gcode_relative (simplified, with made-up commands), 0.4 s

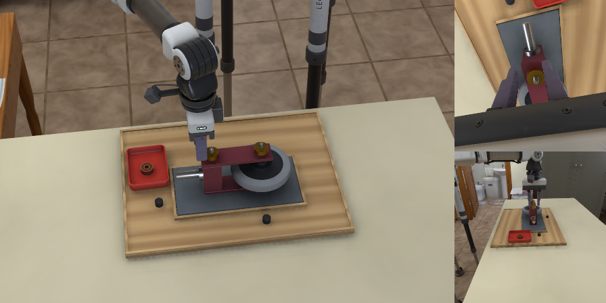R 767 -3 151, 0 0 -100, -94 -35 0, 34. Base. Camera 1763 281 1227, -67 -15 -73, -21 98 -1

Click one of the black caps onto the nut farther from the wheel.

G91 G1 X42.5 Y-67.3 Z-74.3 A-0.4 B0.2 C5.0 S33.9
